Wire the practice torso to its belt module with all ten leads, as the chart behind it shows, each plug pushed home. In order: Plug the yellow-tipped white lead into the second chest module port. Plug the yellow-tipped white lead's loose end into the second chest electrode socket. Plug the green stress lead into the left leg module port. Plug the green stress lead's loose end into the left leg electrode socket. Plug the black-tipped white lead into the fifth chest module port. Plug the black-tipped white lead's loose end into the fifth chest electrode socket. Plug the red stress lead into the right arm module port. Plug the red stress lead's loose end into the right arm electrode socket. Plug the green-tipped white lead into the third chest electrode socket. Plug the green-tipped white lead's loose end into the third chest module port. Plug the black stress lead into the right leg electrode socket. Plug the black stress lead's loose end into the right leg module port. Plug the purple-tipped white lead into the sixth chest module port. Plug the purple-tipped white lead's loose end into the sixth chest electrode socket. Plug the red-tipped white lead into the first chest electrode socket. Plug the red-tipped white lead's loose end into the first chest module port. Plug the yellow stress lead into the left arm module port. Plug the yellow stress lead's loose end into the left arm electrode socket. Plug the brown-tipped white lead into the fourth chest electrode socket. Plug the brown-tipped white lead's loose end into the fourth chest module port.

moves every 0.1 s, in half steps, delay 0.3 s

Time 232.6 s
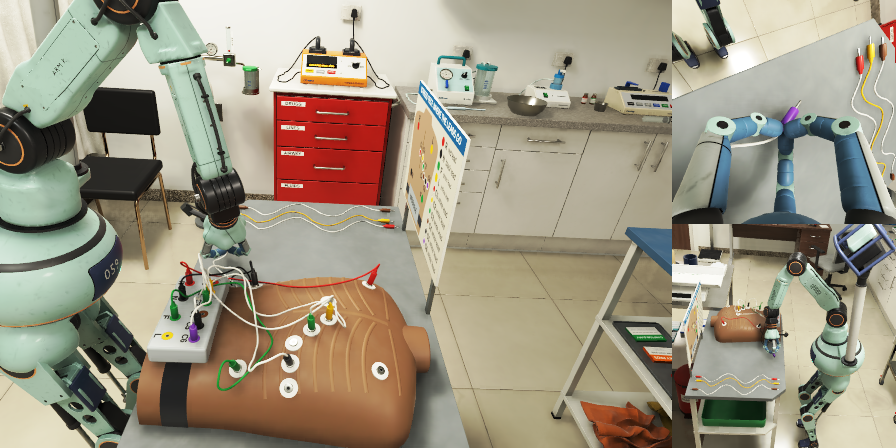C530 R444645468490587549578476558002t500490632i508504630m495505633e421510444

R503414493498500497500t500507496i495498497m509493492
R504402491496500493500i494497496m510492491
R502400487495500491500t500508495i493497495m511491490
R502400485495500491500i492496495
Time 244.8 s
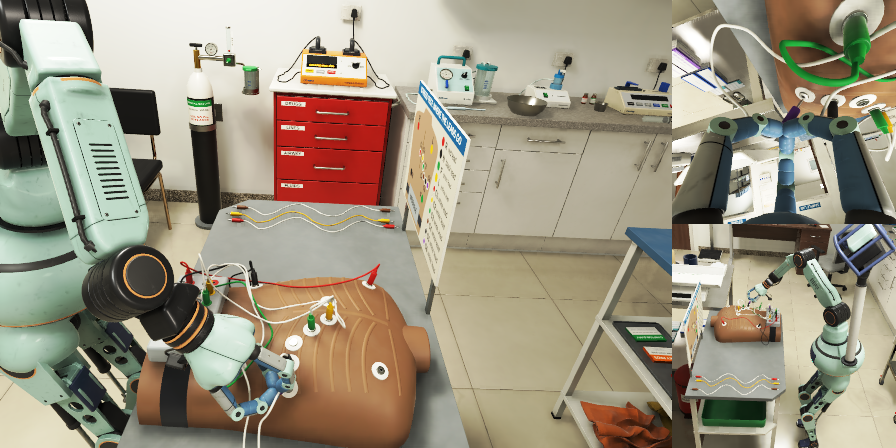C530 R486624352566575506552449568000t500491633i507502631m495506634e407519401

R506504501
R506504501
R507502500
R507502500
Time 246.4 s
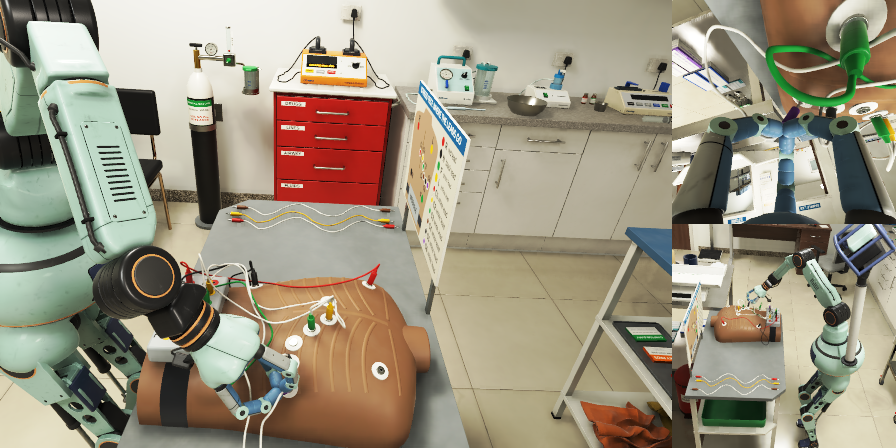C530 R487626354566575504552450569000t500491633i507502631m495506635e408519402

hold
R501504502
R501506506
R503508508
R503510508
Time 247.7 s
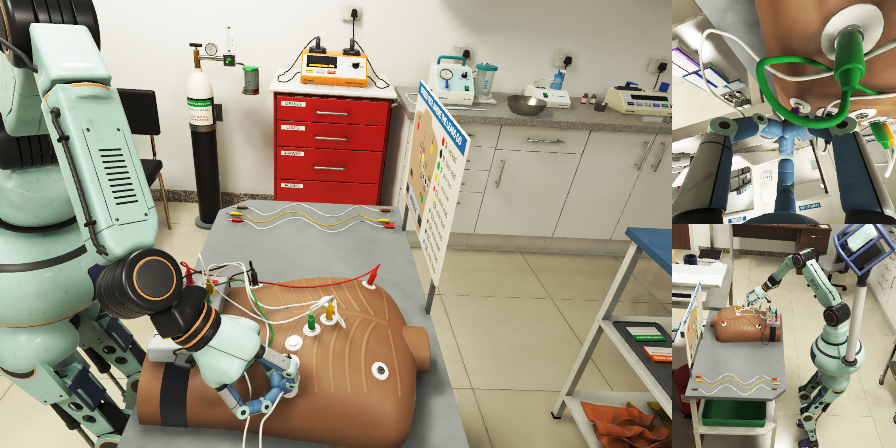C530 R487627355566575504552450569000t500491632i507502630m495506635e408519402

hold
R502502503t500507495i493498495m511491489
R503498501t500499498i500502499m502496494
R502498499499500498500t500491499i508506501m491502497
R502496499t500489501i510508503m487504499
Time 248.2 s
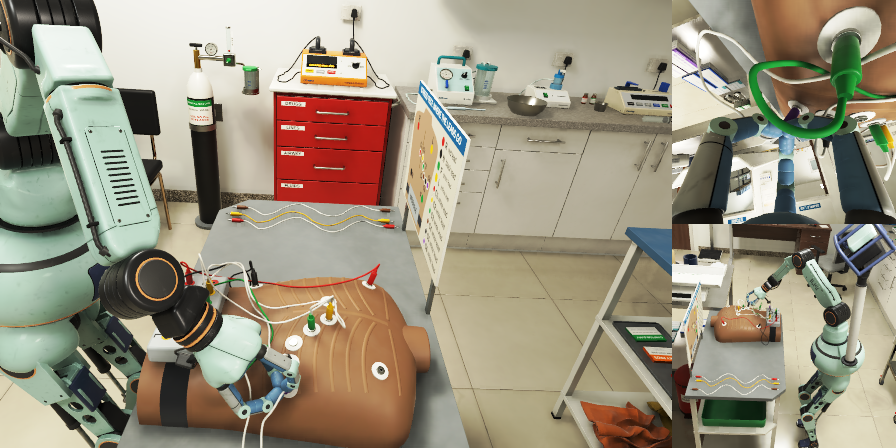C530 R487628356566575504552450569000t500491632i507502630m495506635e409520402

R493480497t500490502i510507503m486505501
R485464502t500495501i507505502m493503501
R477458524499496503500i503502501
R473456547500492507500i501501500
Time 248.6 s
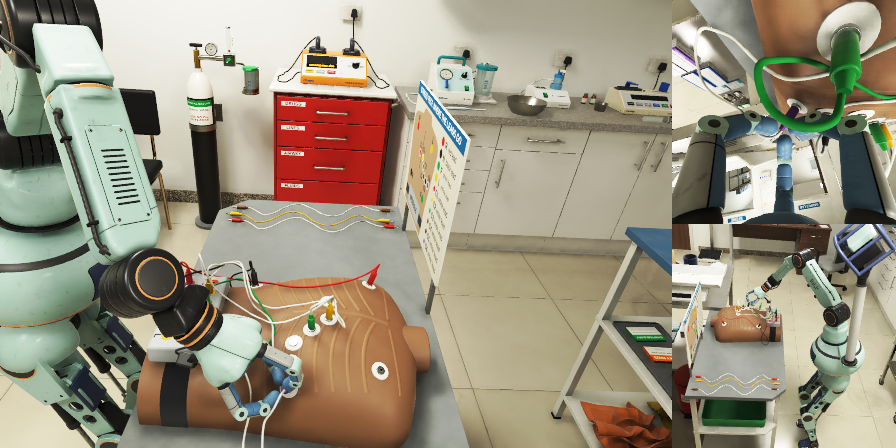C530 R488627356567574504552450569017t500482632i514508632m486508632e409519402

R471464572497486511500
R471472591497482514500
R474480598499480517500i499500500
R475486600500476519500
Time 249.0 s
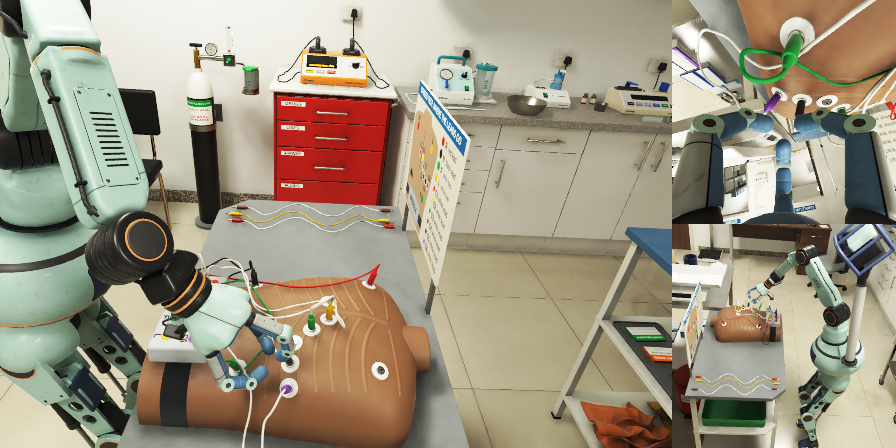C530 R482618362564576506551452572026t500479633i518510633m482510633e404511407

R478492601498474520500
R478496601497472521500
R479498603498470523500
R478500605499468524500
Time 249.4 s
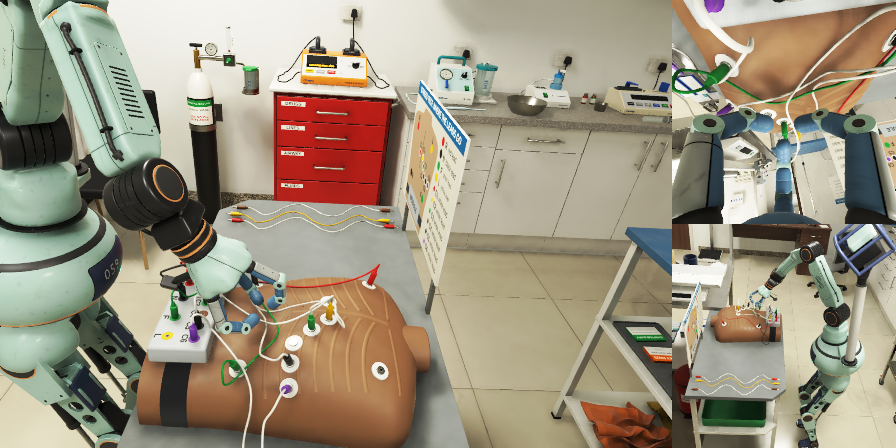C530 R476614384553584514544459580025t500479633i518511633m482510633e400502420

R479502603497468525500
R480502601497468525500
R480506601497466525500
R481508603497466525500
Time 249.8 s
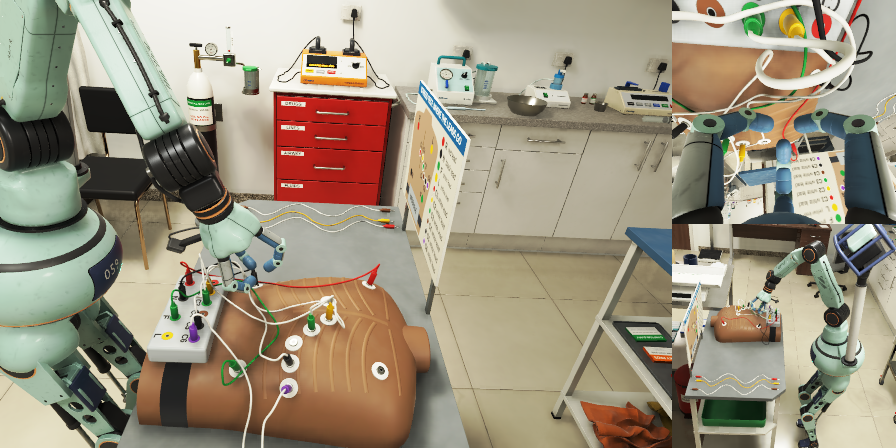C530 R471614407535591521531468589025t500479633i517511633m482510633e399497430

R481508603497466525500
R482510600497466525500
R481512603497466525500
R481514603497468525500
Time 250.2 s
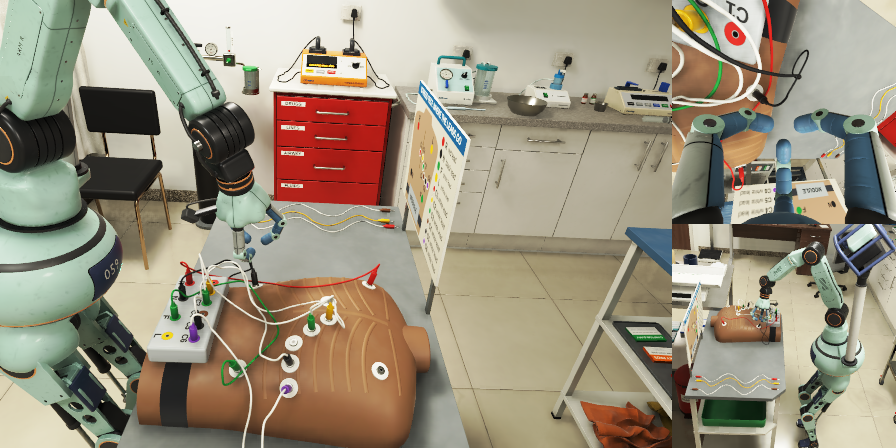C530 R466615430511597523513475596025t500479633i517511633m482510633e400495439

R481516603497468525500
R483518602497468525500
R483520602498470523500
R481524603498472520500
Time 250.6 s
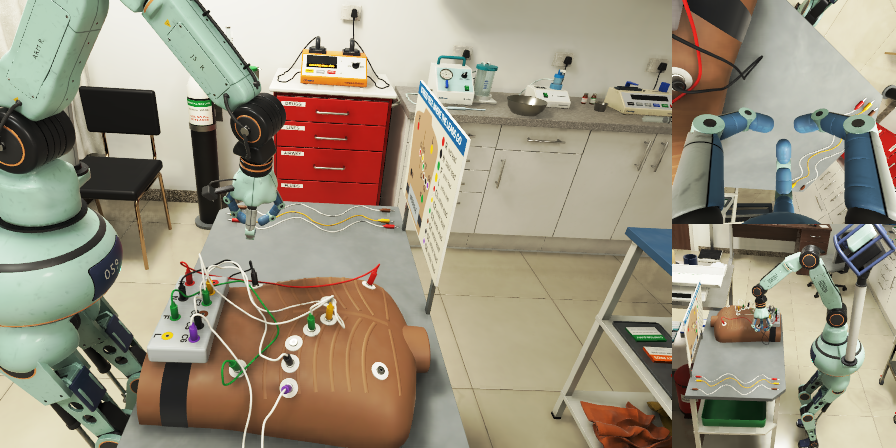C530 R461618452487597520493479598025t500479633i517511633m482510633e405497448

R479526600498474520500
R480528597498474520500
R481532599499476517500
R481536599501480516500
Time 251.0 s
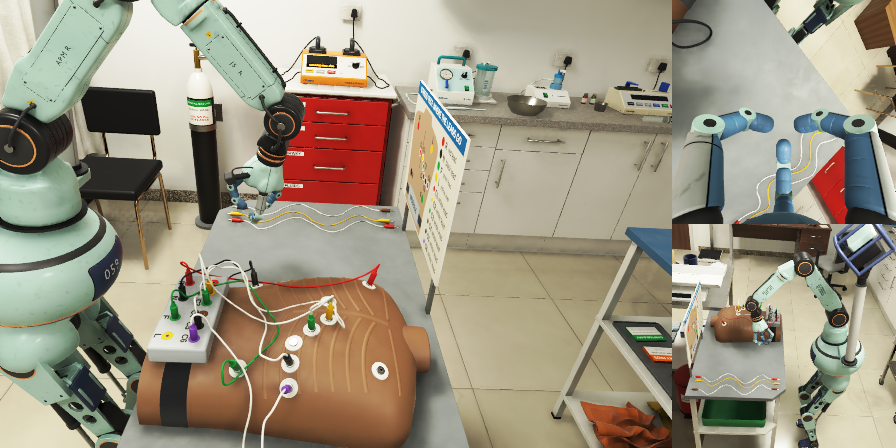C530 R457622475467594512475479595025t500479633i517511633m482510633e414503459

R480540593500484514500
R478544589500486512500
R479546576500492504500
R482548563501498502500
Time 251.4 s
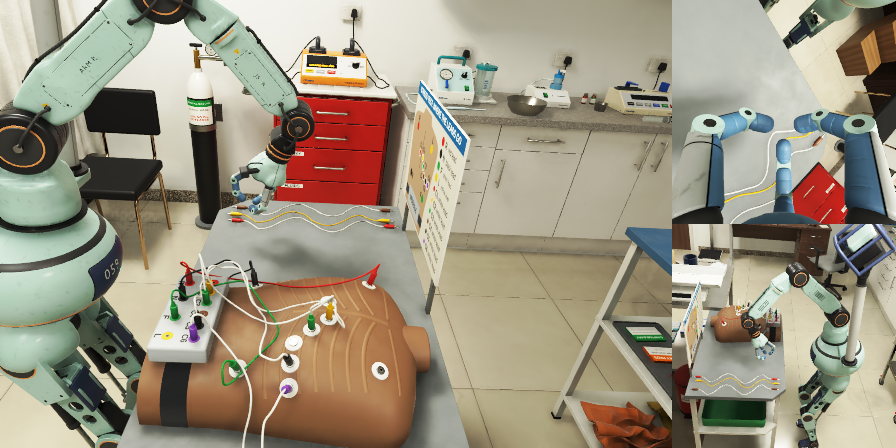C530 R452630496454589503462477589025t500479633i517511633m482510633e422512472

R483544545
R487542532
R490536518
R494528509
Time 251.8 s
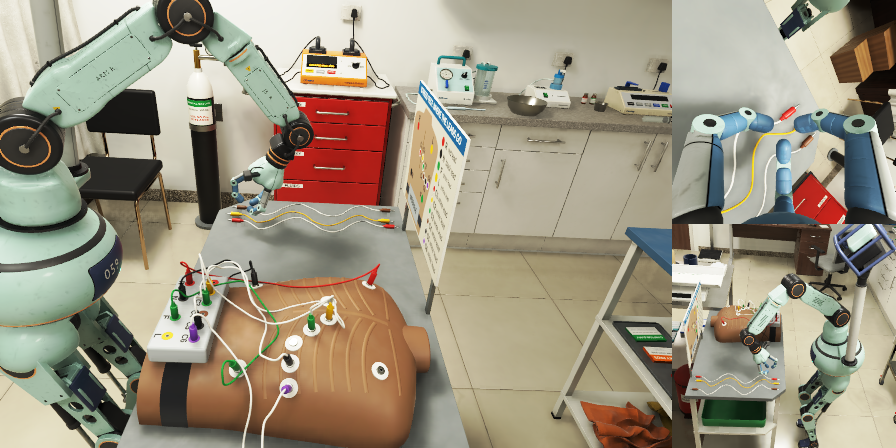C530 R447640512450586500458476587025t500479633i517511633m482510633e426521484

R495516503
hold
hold
hold
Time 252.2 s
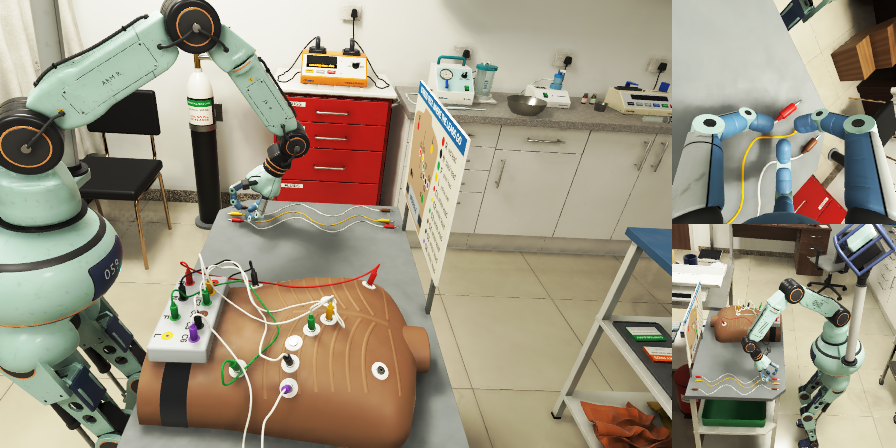C530 R445647516450586500458475587025t500479633i517511633m482510633e428526488

hold
R494506499
R487514498500502500500
R487520501
R489522502500502500500
R493520500
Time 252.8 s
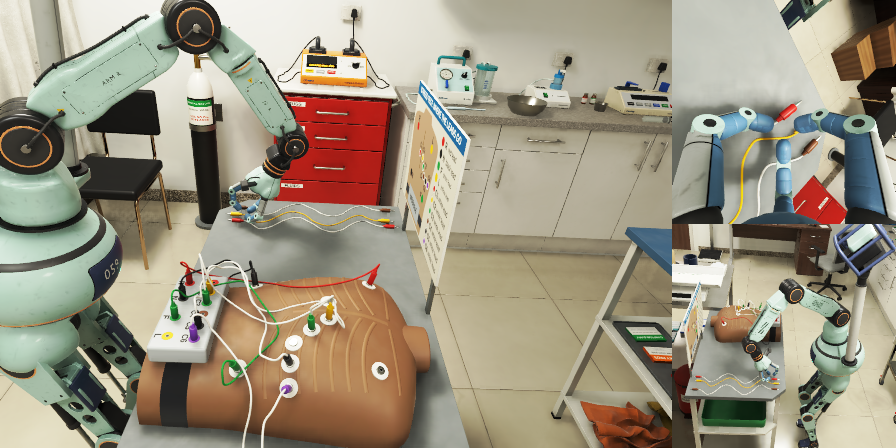C530 R445648516450587501458475587025t500479633i517511633m482510633e428527488

R497514499
R500508500
hold
hold
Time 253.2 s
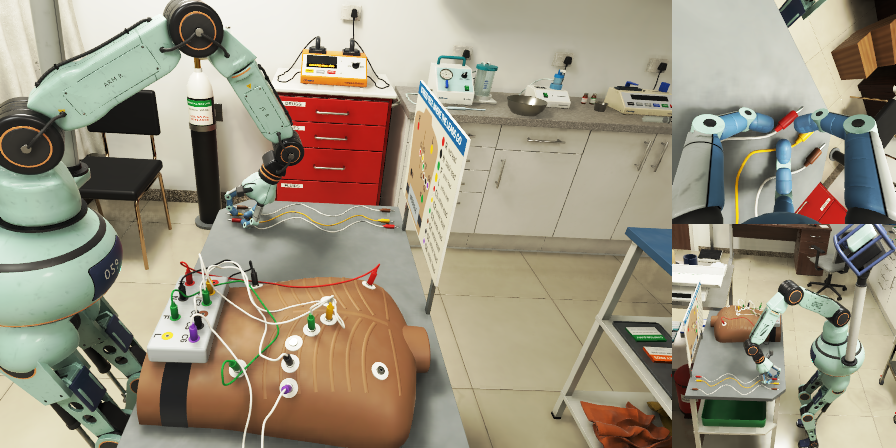C530 R442652516450586501460475588025t500479633i517511633m482510633e429528489

R500504500t500504501i496497500m504498501
R499506498
R499508498t500504501i496497500
R498508501t500504500i495497500m504497500
Rt500504500i495497500m504496500
